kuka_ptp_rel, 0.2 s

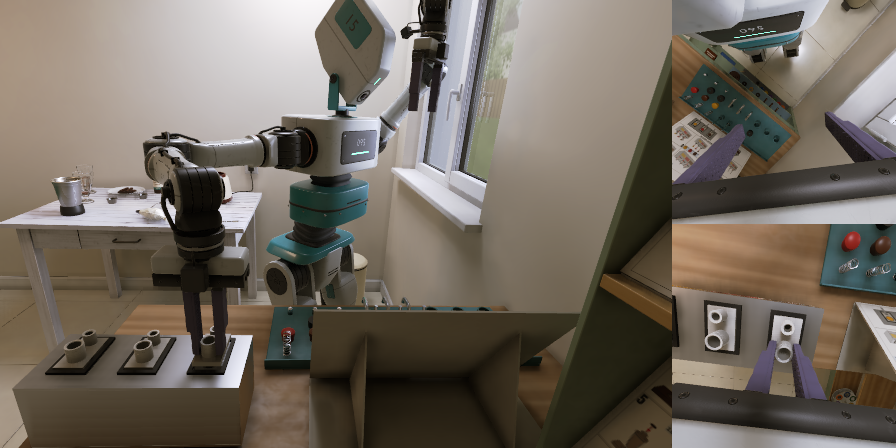R joints 92 99 -91 80 90 -91 32, 297 -666 160, 0 0 -100, 78 63 0, 25. L joints 144 13 -89 73 -40 114 -107, 320 40 546, 0 0 -100, 0 100 0, 128. Torso joints 393. Base. Camera 720 -933 539, -54 78 -33, 81 59 5

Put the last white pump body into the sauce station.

R: PTP_REL {A1 -0.55, A2 0.00, A3 -0.65, A4 0.01, A5 0.28, A6 1.16, A7 0.01}
R: GRIP(0.0)
